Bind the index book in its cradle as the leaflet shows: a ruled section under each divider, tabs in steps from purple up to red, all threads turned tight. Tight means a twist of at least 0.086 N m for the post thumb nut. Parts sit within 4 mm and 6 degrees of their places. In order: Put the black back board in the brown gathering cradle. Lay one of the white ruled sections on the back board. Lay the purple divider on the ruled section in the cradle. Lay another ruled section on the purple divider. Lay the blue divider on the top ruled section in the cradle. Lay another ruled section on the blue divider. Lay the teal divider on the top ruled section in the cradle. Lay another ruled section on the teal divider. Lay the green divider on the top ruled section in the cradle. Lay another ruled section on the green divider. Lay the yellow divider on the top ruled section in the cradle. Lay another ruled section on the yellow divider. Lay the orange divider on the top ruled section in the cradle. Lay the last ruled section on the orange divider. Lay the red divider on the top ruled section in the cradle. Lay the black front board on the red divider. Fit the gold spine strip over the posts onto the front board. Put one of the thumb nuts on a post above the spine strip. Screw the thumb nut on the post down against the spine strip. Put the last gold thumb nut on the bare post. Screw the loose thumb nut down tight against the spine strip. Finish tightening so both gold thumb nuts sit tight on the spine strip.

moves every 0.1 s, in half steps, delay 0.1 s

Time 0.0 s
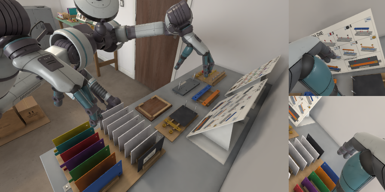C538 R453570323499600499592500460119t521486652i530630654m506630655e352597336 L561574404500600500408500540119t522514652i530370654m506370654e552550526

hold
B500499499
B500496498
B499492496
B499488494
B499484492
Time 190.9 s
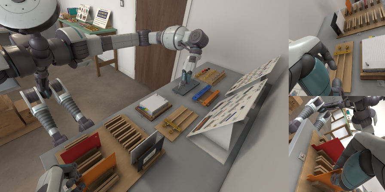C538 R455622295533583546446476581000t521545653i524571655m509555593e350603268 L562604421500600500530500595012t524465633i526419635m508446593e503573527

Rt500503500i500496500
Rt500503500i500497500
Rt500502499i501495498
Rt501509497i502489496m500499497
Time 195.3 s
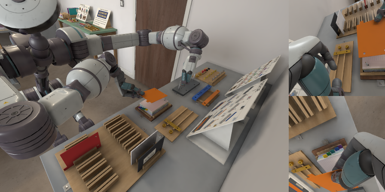C538 R502615406596519480484597518000t521549653i525565655m509556578e427575310 L562604421500600500530500595012t524465633i526419635m508446593e503573527

hold
hold
hold
R502502503
R507504507498500501500
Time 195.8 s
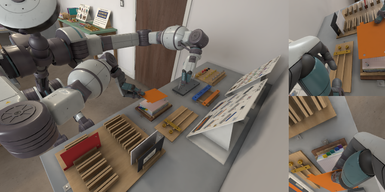C538 R502616406596519480484597517000t521549653i525565655m509556578e427575310 L562604421500600500530500595012t524465633i526419635m508446593e503573527

R512508511497500502500
R515508514497502502500
R511510512
R507512507498500501500
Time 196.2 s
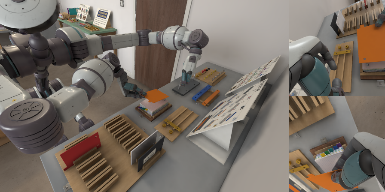C538 R505617409596520479483597516000t521549653i525565655m509556578e430576313 L562604421500600500530500595012t524465633i526419635m508446593e503573527

R504514502t504517494
R500514500
R500516500e500502500
R500518500
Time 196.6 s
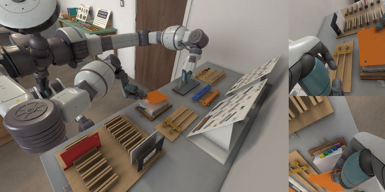C538 R505620409596520479483597515000t521549653i525565655m509556578e431577314 L562604421500600500530500595012t524465633i526419635m508446593e503573527

R500520500
R500518500
R500514500
R500508500
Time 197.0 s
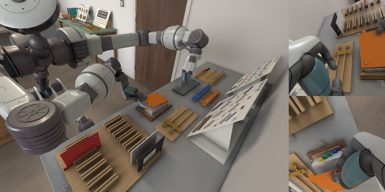C538 R505624409596520479483597515000t521549653i525565655m509556578e431579314 L562604421500600500530500595012t524465633i526419635m508446593e503573527

R500504500
hold
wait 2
R499500498t502509497i501492497
R500500497t500499500i500499500
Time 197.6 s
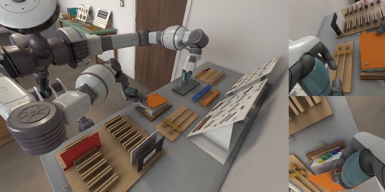C538 R505625409596520479483597515000t521549653i525565655m509556578e430580314 L562604421500600500530500595012t524465633i526419635m508446593e503573527

R500500497i500501500
R500500497t500499500
R500498497501500504500i500501500
R500498497503500510500t501499500
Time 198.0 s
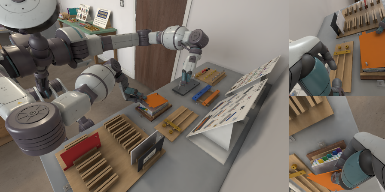C538 R505625409595522479481597515000t521547653i525567655m509556578e430579314 L562604421500600500530500595012t524465633i526419635m508446593e503573527

R502498496503502518500t500495500i499505499m500500501
R504496495505500524500t501492500i499510499m500499506
R503494493506500525500t500494500i499509499
R499496491507500524500t500497500i499505500m500499509e497492495
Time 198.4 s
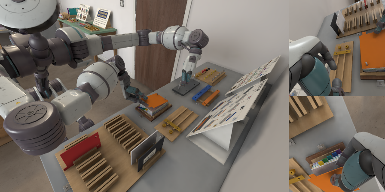C538 R506625407591537480466592518004t522540653i524575654m509555583e430579314 L562604421500600500530500595012t524465633i526419635m508446593e503573527

R494498487505500518500i500501501m500501505
R489496481504500512500m500502505
R483490480506502513500t500501500m500500503
R479480481511504512500m500500503
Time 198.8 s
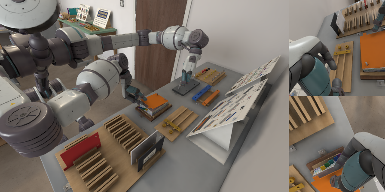C538 R503625404586547481457588521006t521540653i524576655m509556589e429578312 L562604421500600500530500595012t524465633i526419635m508446593e503573527

R478468483518506515500m500498504
R475458486524506517500
R477452485528506519500
R479454478528508519500
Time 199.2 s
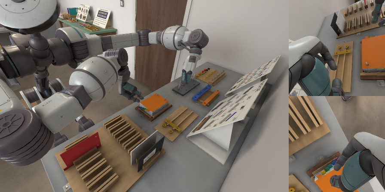C538 R498618401580559486448578536004t521541653i524576655m509554593e424579306 L562604421500600500530500595012t524465633i526419635m508446593e503573527

R487462458528510519500
R495470437529508521500
R503478417529508521500
R505484403528508519500
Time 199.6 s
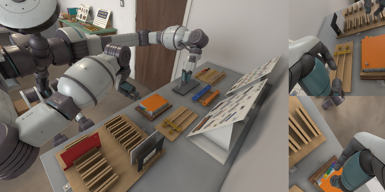C538 R495610388567574497440557556004t521541653i524576655m509554593e413585295 L562604421500600500530500595012t524465633i526419635m508446593e503573527

R509486398530508518500
R509486398531508520500
R509488398528508519500
R509488398528508519500
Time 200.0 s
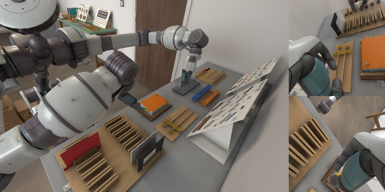C538 R496607366556582511437534570004t521541653i524576655m509554593e401592287 L562604421500600500530500595012t524465633i526419635m508446593e503573527

R509488398528510519500
R509488398528510519500
R510490400527508520500
R508494404525508519500
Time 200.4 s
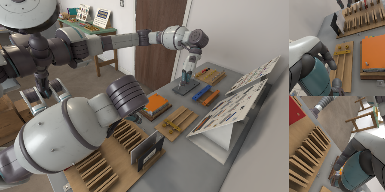C538 R497605345545585527438507578004t521541653i524576655m509554593e395595283 L562604421500600500530500595012t524465633i526419635m508446593e503573527

R505502413524508517500
R501512421523508515500
R499520432520506515500
R498524445519506513500
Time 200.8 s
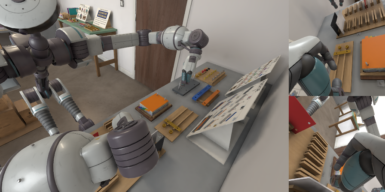C538 R497607328536584541443485581004t521541653i524576655m509554593e393599283 L562604421500600500530500595012t524465633i526419635m508446593e503573527

R500520461514504510500
R499514474507504507500
R499506488502502503500
hold
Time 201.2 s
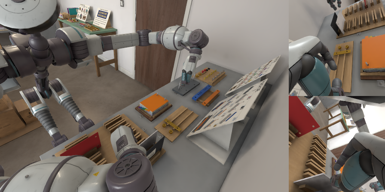C538 R496610321532582547446475581004t521541653i524576655m509554593e393601283 L562604421500600500530500595012t524465633i526419635m508446593e503573527

hold
hold
R501506502
R500514503
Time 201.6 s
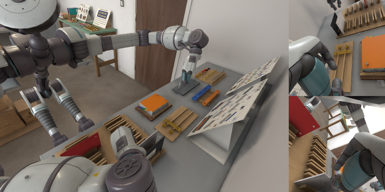C538 R497610322532583546446476581004t521541653i524576655m509554593e393601283 L562604421500600500530500595012t524465633i526419635m508446593e503573527

R498524501
R500530500i500498500
R500534500t500503501i500495500
R500534500i500494500
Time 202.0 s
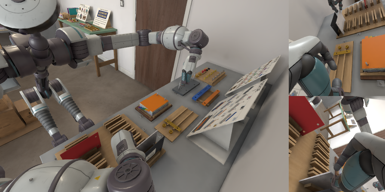C538 R496616322532583546446476581003t521541653i524574655m509554593e392604283 L562604421500600500530500595012t524465633i526419635m508446593e503573527

R500528500t500504500i501494500
R500518500t500506500i501494500
R500508500t500506500i501494500
Rt500505500
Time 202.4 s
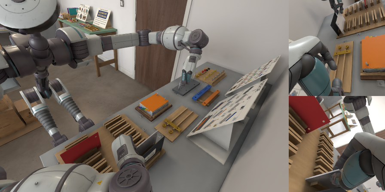C538 R496621322532582546446476581000t521546654i525568656m509554593e391606283 L562604421500600500530500595012t524465633i526419635m508446593e503573527

Rt501504498i501494498m500500499
Rt501512495i502486494m500500497
Rt502519492i503479491m500499496
Rt503522492i504479491m500499496
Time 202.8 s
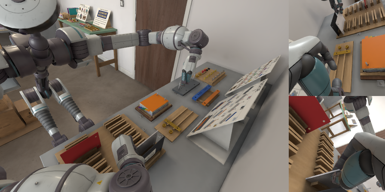C538 R496621322532583546446476581000t521547653i525566655m509554591e391606283 L562604421500600500530500595012t524465633i526419635m508446593e503573527

Rt503521492m500500496
Rm500500496
Rm500500496
Rm500500496
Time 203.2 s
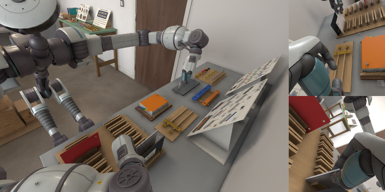C538 R496621322532583546446476581000t522548653i526566655m509554586e391606284 L562604421500600500530500595012t524465633i526419635m508446593e503573527

R500498500
R500490500m500500496
R500478500
R500460500
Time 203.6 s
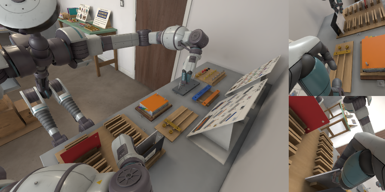C538 R496618322532583546446476581000t522548653i526566655m509554581e392605283 L562604421500600500530500595012t524465633i526419635m508446593e503573527

R498442501m500501498
R498424501
R500414503
R501416509498500497500t503520493m500501499
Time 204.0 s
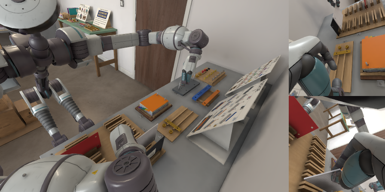C538 R496603322532583546446476581000t522548653i527566655m509555579e394597283 L562604421500600500530500595012t524465633i526419635m508446593e503573527

R499428520493500493500
R498454538485498489500
R496478554481496484500
R499496564478496479500
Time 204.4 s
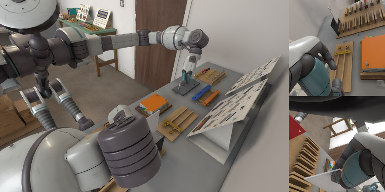C538 R496592330539584538444489582000t522548653i527566655m509555579e394591282 L562604421500600500530500595012t524465633i526419635m508446593e503573527

R498502570474498477500
R498506573474496477500
R496506574474496477500
R496508571474496477500
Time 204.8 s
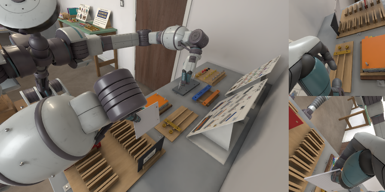C538 R497593344552582522442516580000t522548653i527566655m509555579e394589281 L562604421500600500530500595012t524465633i526419635m508446593e503573527

R496508571474496477500
R498508573474496477500
R498508573474496477500t504520492
R496508571474496477500
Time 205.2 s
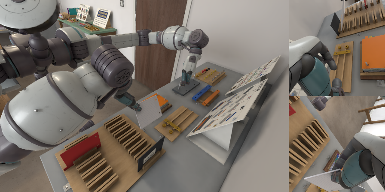C538 R497595360566575507445542572000t522548653i527566655m509555579e396586283 L562604421500600500530500595012t524465633i526419635m508446593e503573527

R498508570474496477500
R496510571474496477500e526468516
R496512571472496478500
R498514567472496478500
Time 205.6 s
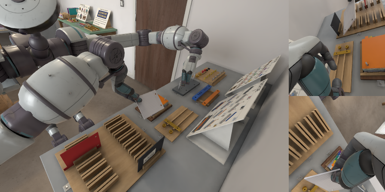C538 R497596373577564496452562562000t522548653i527566655m509555579e400581285 L562604421500600500530500595012t524465633i526419635m508446593e503573527

R500520566474496477500
R501528563474496477500
R501538560474496477500
R503542559474496477500
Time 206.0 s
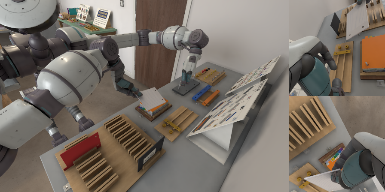C538 R498601388588546485464583543000t522548653i527566655m509555579e411576293 L562604421500600500530500595012t524465633i526419635m508446593e503573527

R504544558472498478500
R504544558472498478500
R505544555475496478500t505520492
R506542547480496482500e543496550
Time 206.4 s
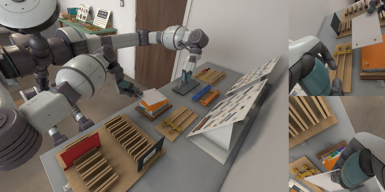C538 R499610401594527480479594525000t522548653i527566655m509555579e422575304 L562604421500600500530500595012t524465633i526419635m508446593e503573527

R510536535485498489500
R509526523491500494500
R506516513
R505508504
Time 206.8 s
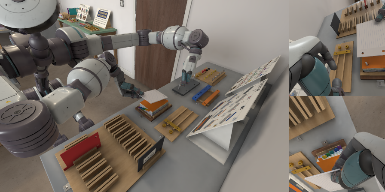C538 R501616407596519479484597518000t522548653i527566655m509555579e428575311 L562604421500600500530500595012t524465633i526419635m508446593e503572527

R502502499
hold
hold
R502502503500498500500
